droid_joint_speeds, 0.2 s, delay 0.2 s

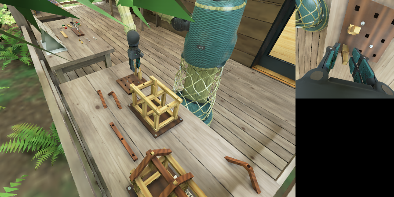R joints 159 66 7 134 -84 -64 -17, 493 -394 89, 0 0 -100, 91 -41 0, 38. Torso joints 592. Base. Camera 1336 211 743, -62 -37 -69, -50 86 0

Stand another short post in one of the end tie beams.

[-0.03, 0.00, -0.01, 0.00, -0.04, 0.03, 0.01, 0.66, 0.000, 0.000, 0.000, 0.00]
